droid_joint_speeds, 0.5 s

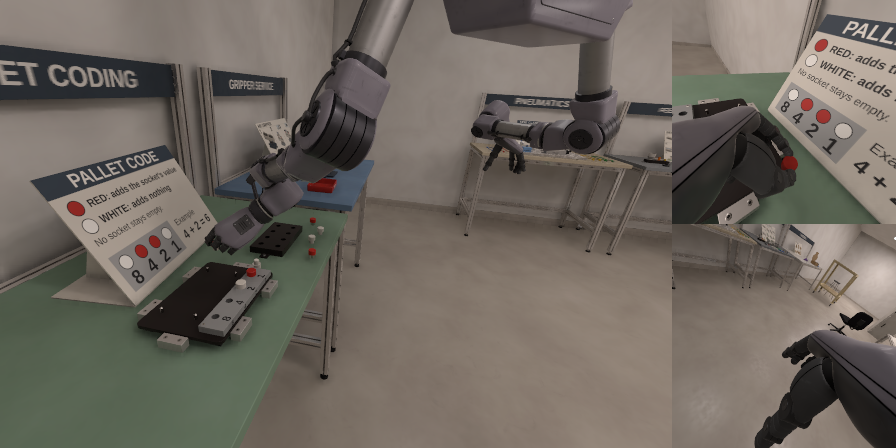R joints -11 25 103 -12 -99 113, 330 -512 1060, 12 -3 -99, -31 -95 -1, 96, tips 15 -12 123, 26 105 124, 5 106 125, -16 106 122, -40 102 103. L joints -13 25 83 151 66 -21, 340 517 927, 63 32 -71, 54 -83 11, 7, tips 13 -30 124, 22 -59 126, 5 -44 64, -12 -41 57, -27 -39 52. Torso joints 729. Base. Camera -431 597 1301, 81 -44 -39, -46 -89 6

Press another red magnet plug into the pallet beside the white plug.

[0.00, 0.00, 0.00, 0.00, 0.00, 0.00, 0.00, 0.000, 0.000, 0.000, 0.000, 0.000, 0.000, 0.000, 0.000, 0.000, 0.000, 0.000, 0.000, 0.000, 0.000, 0.000, -0.56, 0.16, 0.38, 0.10, 0.09, 0.38, 1.00, 0.000, 0.000, 0.000, 0.000, 0.000, 0.000, 0.000, -0.002, -0.001, 0.000, -0.004, -0.002, -0.001, -0.002, -0.002, 0.000, 0.000, 0.000, 0.000]
